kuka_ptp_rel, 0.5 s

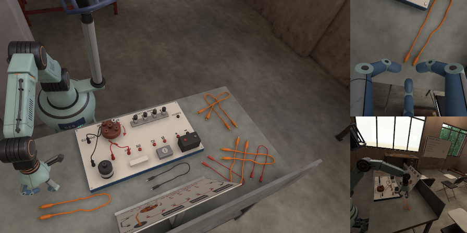R joints 14 16 80 3 69 0, 516 -122 150, 6 -2 -100, 96 -25 7, 32, tips 0 -24 133, 21 12 133, -21 12 132. Torso joints 128. Base. Camera 979 92 1047, -52 33 -79, 43 90 10

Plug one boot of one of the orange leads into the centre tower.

PTP_REL {A1 2.44, A2 7.68, A3 2.40, A4 1.19, A5 -7.09, A6 -5.37}
GRIP(32.6)
